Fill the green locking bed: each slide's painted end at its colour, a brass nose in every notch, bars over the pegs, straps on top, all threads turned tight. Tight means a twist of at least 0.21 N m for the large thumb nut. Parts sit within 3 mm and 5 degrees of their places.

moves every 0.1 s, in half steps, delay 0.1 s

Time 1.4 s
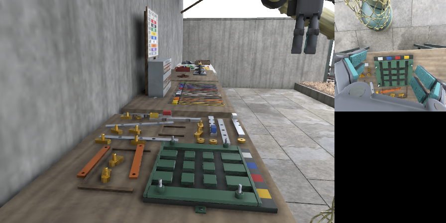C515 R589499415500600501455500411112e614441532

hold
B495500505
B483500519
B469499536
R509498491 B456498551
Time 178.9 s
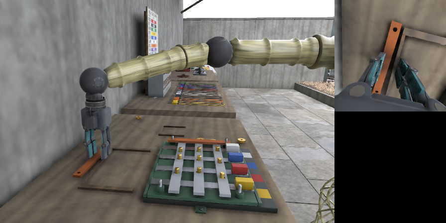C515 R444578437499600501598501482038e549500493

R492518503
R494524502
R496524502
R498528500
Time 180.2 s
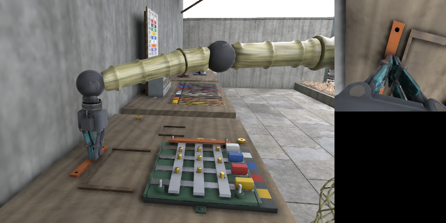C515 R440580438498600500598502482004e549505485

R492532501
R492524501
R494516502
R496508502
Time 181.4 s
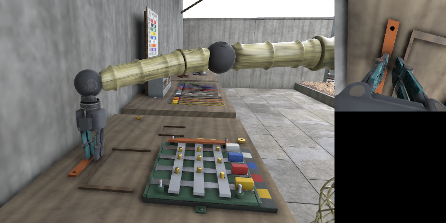C515 R439580438499600500598501482037e549505485

R506528500
R504534500
R504540500
R504544500
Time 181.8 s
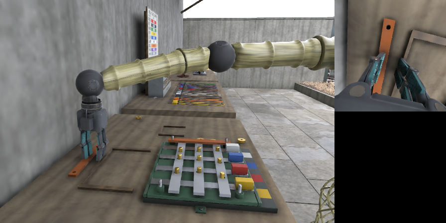C515 R440580438498600501598502482039e549505485

hold
R504546500
hold
hold
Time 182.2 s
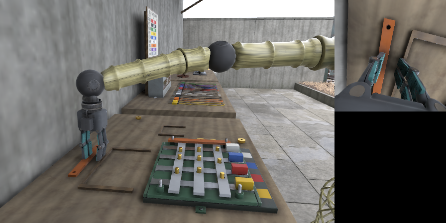C515 R440580438497600501598503482038e549505486

R506528505500500494493
R507512513
R510498525
R510488529
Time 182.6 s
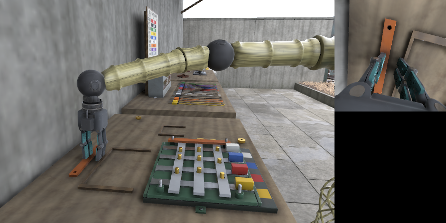C515 R440580439496600501598504483033e549503489

R506488520
hold
hold
hold
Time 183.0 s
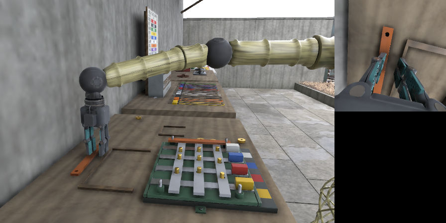C515 R441579443499600501598501482033e549501494

R493500509500490500505
R487498515500482500500
R491500509
R498500502500496500500
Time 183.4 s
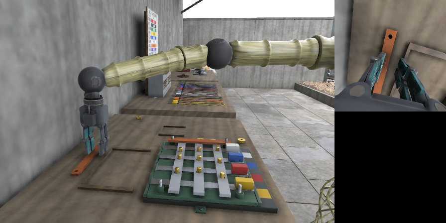C515 R440578445499600500599501489038e549502493

hold
hold
hold
hold
